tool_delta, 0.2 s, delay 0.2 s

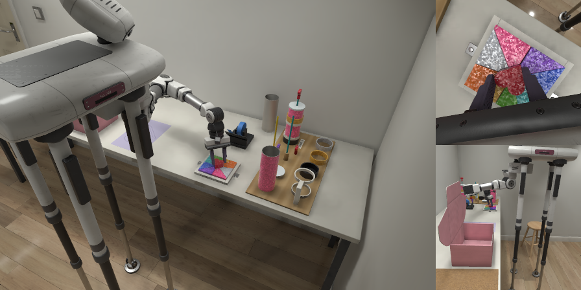R 10 951 1105, 9 95 -30, -95 0 -30, 45. Base. Camera 1003, 0 61 79, 100 0 0

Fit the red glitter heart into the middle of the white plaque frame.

R499500503500500500491 B500500500
